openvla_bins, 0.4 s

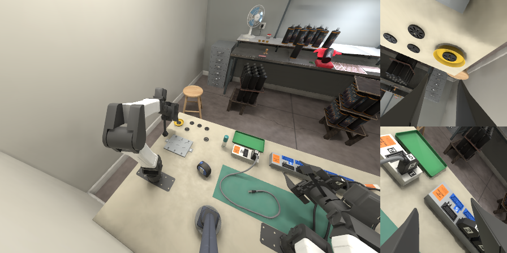R 418 171 513, 11 -28 95, 69 -67 -28, 75. L -100 -37 799, 34 8 94, -93 -11 35, 43. Camera 1445, 0 -68 -74

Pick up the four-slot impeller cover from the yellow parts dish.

101 109 132 141 110 88 255 142 126 158 132 95 138 147
